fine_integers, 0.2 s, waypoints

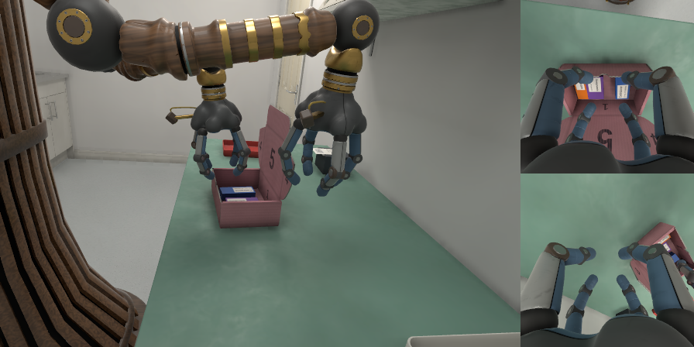R 690 -279 1042, -3 10 -99, -8 99 11, 64, tips 0 -42 179, 41 0 179, 0 41 179, -42 0 179. L 506 -62 976, 15 2 -99, -77 63 -11, 76, tips 0 48 179, 48 0 179, 0 -47 179, -49 0 178. Base. Camera 483 -849 1266, 15 92 -36, 99 -12 9
69025,-27889,104206,1228,-31051,-1648,6377,0,-4188,17899,4135,-20,17875,-22,4149,17882,-4152,-14,17882,50580,-6166,97619,-12874,27029,-748,7617,0,4835,17854,4783,-24,17863,-16,-4743,17883,-4857,20,17832,0,0,0

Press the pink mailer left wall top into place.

68974,-27932,104217,1225,-31055,-1632,6390,0,-4167,17896,4147,-20,17870,-22,4190,17878,-4193,-14,17878,49867,-6713,97603,-12829,26958,-748,5428,0,3695,17856,3602,-24,17865,-16,-3520,17837,-3762,20,17832,-4,-5,0
